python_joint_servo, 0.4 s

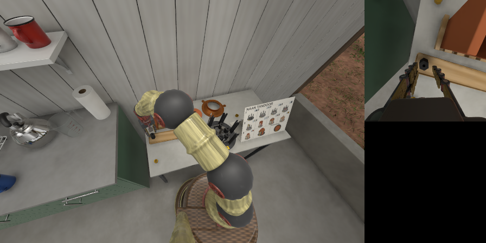R joints -45 26 32 80 0 41 12, 473 442 97, 1 0 -100, 55 -84 0, 42. Torso joints 186. Base. Camera 46 199 923, 54 1 -84, 3 -100 0
arm.servo_j([-0.786, 0.461, 0.557, 1.394, -0.008, 0.719, 0.210])
arm.gripper.move(0.042)
torso.move(0.186)
base.move(0.000, 0.000, 0.000)

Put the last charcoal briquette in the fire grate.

arm.servo_j([-0.786, 0.509, 0.570, 1.370, 0.012, 0.684, 0.186])
